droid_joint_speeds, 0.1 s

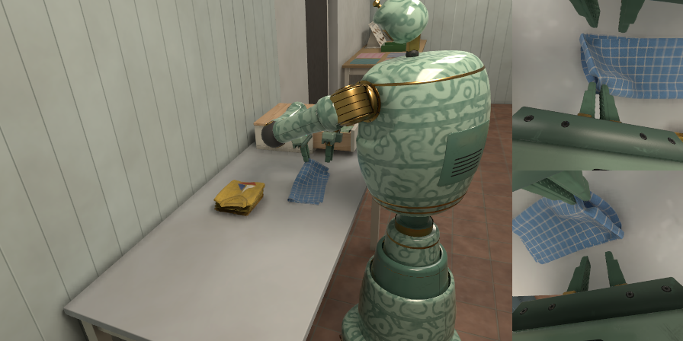R joints 74 11 -89 91 100 -92 72, 416 43 874, -5 18 -98, 57 -80 -17, 27. L joints 68 25 -74 83 107 -105 -59, 491 104 869, -10 -13 -99, -56 83 -5, 9. Torso joints 344. Base. Camera -762 970 1558, 81 -40 -43, -48 -87 -9

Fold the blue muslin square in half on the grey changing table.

[-0.16, 0.20, 0.24, -0.04, 0.21, 0.19, -0.44, 0.74, 0.00, 0.00, 0.00, 0.00, 0.00, 0.00, 0.00, 0.96, 0.000, 0.000, 0.000, 0.00]
